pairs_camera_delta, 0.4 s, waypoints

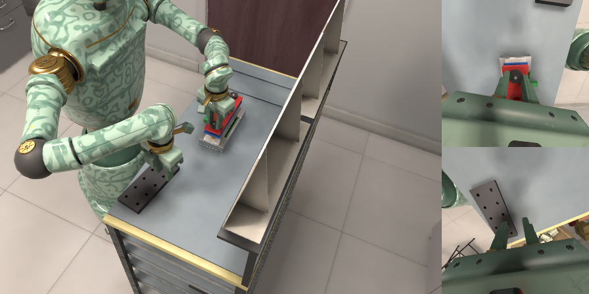R -158 71 1040, -4 63 77, 77 52 -38, 30. L -19 -78 1181, -4 63 78, -76 -52 38, 25. Base. Camera 984, 4 -63 -77

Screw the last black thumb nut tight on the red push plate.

R: position x=+0 y=+1 z=+0 | L: position x=+1 y=+1 z=+0 rotation rx=+0.0 ry=+0.5 rz=+0.6 grip=-6 | base forward=+0 left=+0 turn_left=+0.0
